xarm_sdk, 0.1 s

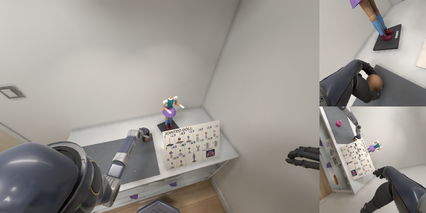R 359 -364 493, 30 -17 -94, 51 86 0, 96, tips 15 -12 123, 21 106 124, 4 106 125, -13 107 122, -28 104 102. L 520 314 45, 0 0 -100, -100 -7 0, 43, tips 15 -15 125, 24 -72 126, 6 -74 126, -10 -40 66, -22 -40 59. Base. Camera 111 29 849, 69 27 -68, 36 -93 0
right.set_servo_cartesian([358.6, -363.7, 493.1, 179.8, 19.9, 149.6])
right.set_gripper_position(850)
right.move_thumb(15.0, -12.1, 123.1)
right.move_index(21.1, 105.7, 124.2)
right.move_middle(4.0, 106.3, 125.3)
right.move_ring(-12.5, 106.7, 121.6)
right.move_little(-28.1, 104.4, 102.2)
left.set_servo_cartesian([519.8, 313.6, 45.1, -179.9, 0.1, -85.8])
left.set_gripper_position(381)
left.move_thumb(15.2, -14.7, 124.6)
left.move_index(24.1, -72.1, 125.7)
left.move_middle(6.4, -73.6, 125.5)
left.move_ring(-10.0, -40.1, 65.6)
left.move_little(-21.8, -39.6, 59.1)
base.move(0.0, 0.0, 0.0)

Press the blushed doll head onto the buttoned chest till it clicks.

right.set_servo_cartesian([358.5, -363.8, 493.2, 179.8, 20.0, 149.6])
right.move_thumb(14.9, -12.0, 123.1)
left.set_servo_cartesian([519.4, 313.6, 46.3, -179.9, 0.1, -85.8])
left.set_gripper_position(238)
left.move_thumb(16.2, -37.8, 120.6)
left.move_index(22.7, -63.6, 123.7)
left.move_middle(6.4, -64.7, 122.7)
left.move_ring(-10.0, -40.1, 62.6)
left.move_little(-20.8, -39.6, 57.1)
base.move(-0.1, 0.1, 0.0)
